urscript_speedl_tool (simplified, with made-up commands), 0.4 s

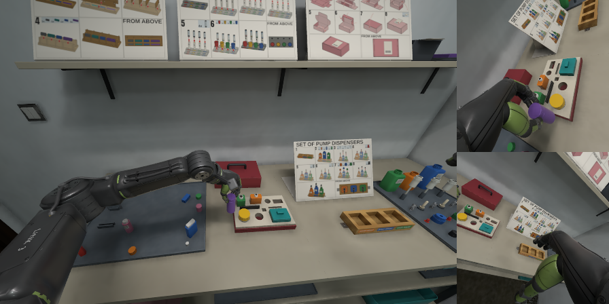R 383 142 158, 0 100 -1, 17 1 99, 96, tips 15 -12 123, 21 106 124, 4 106 125, -13 107 122, -28 104 102. L 8 432 408, 3 100 0, -66 2 -75, 26, tips 16 -26 124, 24 -68 125, 6 -66 125, -10 -43 55, -22 -42 51. Base. Head 10 30. Camera 606, 0 51 86, 100 0 0

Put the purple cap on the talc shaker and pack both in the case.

right: speedl(in_tool([-0.001, 0.000, 0.000, 0.00, 0.00, 0.00]), a=5)
right: rq_move(0)
right: set_thumb([0.000, 0.000, 0.000])
right: set_index([0.000, 0.000, 0.000])
right: set_middle([0.000, 0.000, 0.000])
right: set_ring([0.000, 0.000, 0.000])
right: set_little([0.000, 0.000, 0.000])
left: speedl(in_tool([0.164, -0.191, 0.073, 0.00, 0.00, 0.09]), a=5)
left: rq_move(226)
left: set_thumb([0.000, -0.012, -0.005])
left: set_index([-0.001, 0.005, 0.000])
left: set_middle([0.000, 0.003, 0.000])
left: set_ring([0.000, 0.000, 0.000])
left: set_little([0.000, 0.000, 0.000])
set_base([0.000, 0.000, 0.000])
set_head([0.00, 0.00])
